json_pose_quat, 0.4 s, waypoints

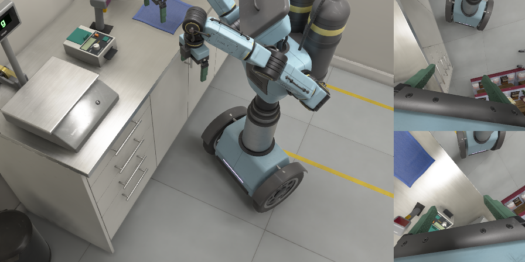R 377 -345 992, 0 0 -100, 0 100 0, 110. L 421 -18 986, 0 0 -100, 0 100 0, 110. Camera 1038 831 2090, -35 -46 -82, -82 58 3
{"right": {"position": [0.377, -0.345, 0.992], "rotation": [0.000, 0.000, 1.000, 0.000], "gripper": 0.110}, "left": {"position": [0.421, -0.018, 0.986], "rotation": [0.000, -0.001, 1.000, 0.000], "gripper": 0.110}}

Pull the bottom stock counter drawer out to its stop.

{"right": {"position": [0.377, -0.345, 0.984]}, "left": {"position": [0.421, -0.018, 0.978]}}
